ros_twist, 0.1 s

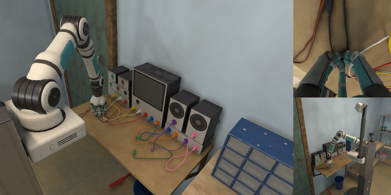R 478 293 15, 0 0 -100, 4 -100 0, 9, tips 0 -12 147, 12 -4 147, 8 10 147, -7 11 147, -12 -3 147. Base. Camera -96 -623 853, 63 55 -55, 69 -72 7

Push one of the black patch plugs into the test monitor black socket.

twist: {linear: {x: -0.003, y: -0.003, z: -0.004}, angular: {x: 0.00, y: 0.00, z: 0.00}}
gripper: {position: 0.008}
thumb: {thumb_x: 0.000, thumb_y: 0.000, thumb_z: 0.000}
index: {index_x: 0.000, index_y: 0.000, index_z: 0.000}
middle: {middle_x: 0.000, middle_y: 0.000, middle_z: 0.000}
ring: {ring_x: 0.000, ring_y: 0.000, ring_z: 0.000}
little: {little_x: 0.011, little_y: -0.003, little_z: 0.000}
cmd_vel: {linear: {x: 0.000, y: 0.000}, angular: {z: 0.00}}
